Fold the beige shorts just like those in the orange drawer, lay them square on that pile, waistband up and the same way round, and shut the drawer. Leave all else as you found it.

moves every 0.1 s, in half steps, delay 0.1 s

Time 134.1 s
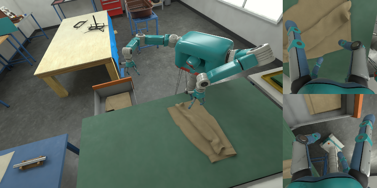C549 R457696493500600500567500574066t500460623i592500612m500540623r404500609e481653558 L581702397500600500431500573060t500537623i592500612m500463623r406500610e643614397

B456501496
B467501497
B482501498
B494501493
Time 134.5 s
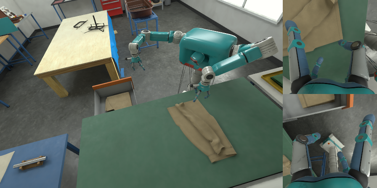C549 R468696505500600499568500574066t500460623i592500612m500540623r404500609e493653571 L592702410500600500432500573060t500537623i592500612m500463623r406500610e654614410

B499501483
B500500470
R503494508 L504494506 B500499458
L500496504 B500498448
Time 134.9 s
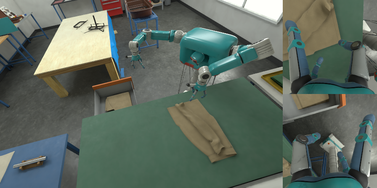C549 R468696516500600500572500569066t500460623i592500612m500540623r404500609e497654579 L585702412500600500436500577060t500537623i592500612m500463623r406500610e650614409

R499500502 B501496438
B502495429
R501496503 L499496502 B501493427
R501496502 B500490429
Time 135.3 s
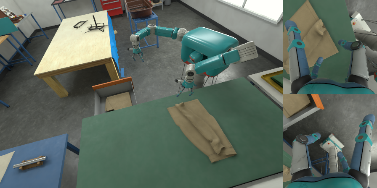C549 R470696546500600500584500554066t500460623i592500612m500540623r404500609e510653601 L564702421500600500453500588060t500537623i592500612m500463623r406500610e629614406

B500487432
B499485436
B498482447
R502496496 B497480454
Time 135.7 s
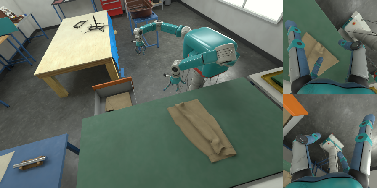C549 R477696576500600499594500535066t500460623i592500612m500540623r404500609e529653623 L544702435500600500472500596060t500537623i592500612m500463623r406500610e603614407

R500496498 B497478463
B496476474
L502498500 B496475485
B502474490
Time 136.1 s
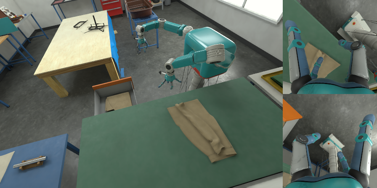C549 R482696588500600499596500527066t500460623i592500612m500540623r404500609e539653631 L537702441500600500480500598060t500537623i592500612m500463623r406500610e591614409

L506496500 B513474493
R494502503 B527474510
B539475520
B549476521
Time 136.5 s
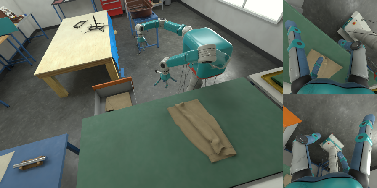C549 R477696593500600499597500522066t500460623i592500612m500540623r404500609e539653634 L525702444500600500485500599060t500537623i592500612m500463623r406500610e579614410

R500498500 B557477522
B561478522
B562479523
L502498498 B561480523
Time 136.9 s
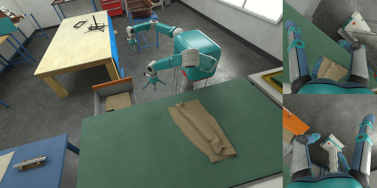C549 R453696588500600500598500522066t500460623i592500612m500540623r404500609e516654629 L500702439500600500485500599060t500537623i592500612m500463623r406500610e556614405

B555481523
B546482523
B535482523
B522482524
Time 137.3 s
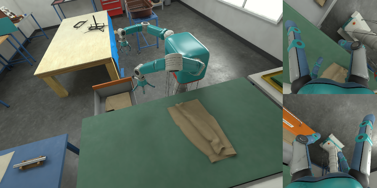C549 R432696583500600500598500522066t500460623i592500612m500540623r404500609e494654624 L479702434500600500485500599060t500537623i592500612m500463623r406500610e534614400

hold
B502483527
B500484519
B500485518
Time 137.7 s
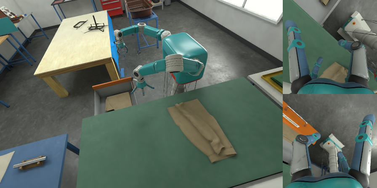C549 R426696576500600500596500527066t500460623i592500612m500540623r404500609e483654620 L480702429500600500481500598060t500537623i592500612m500463623r406500610e533614397

B499486524
B499487529
B499488532
B499489539
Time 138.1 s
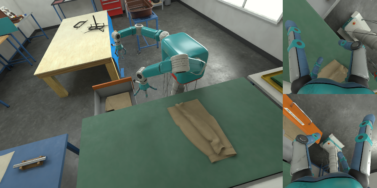C549 R420696566500600500594500534066t500460623i592500612m500540623r404500609e476654614 L486702424500600500473500596060t500537623i592500612m500463623r406500610e541614396

R500498498 B499490545
B499492550
L502498498 B500494556
B500496561
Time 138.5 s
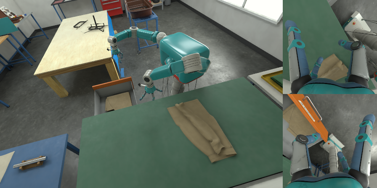C549 R414696545500600500588500547066t500460623i592500612m500540623r404500609e462654602 L498702414500600500460500592060t500537623i592500612m500463623r406500610e556614394

R500498498 B500497567
B500500569
B500502572
R500498500 B500505576
